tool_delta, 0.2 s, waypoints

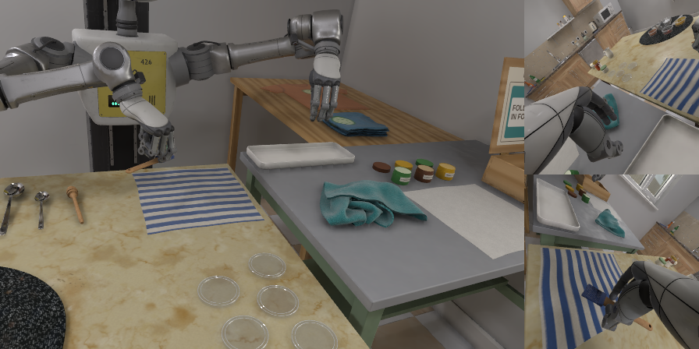R -202 402 845, -1 100 1, 91 1 -42, 2, tips 18 38 122, 18 65 124, 7 48 69, -11 46 61. L 173 281 984, 0 100 -1, -5 1 100, 39, tips 14 -23 134, 25 -78 136, 6 -78 135, -11 -80 131. Base. Camera 1245, 6 44 90, 99 -13 0

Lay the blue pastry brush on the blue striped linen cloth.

R536553503499500559498t501507498i501491496m500500500r500501499 L500500500499500499501t500499500i500501500m500499500r500500500 B500501500
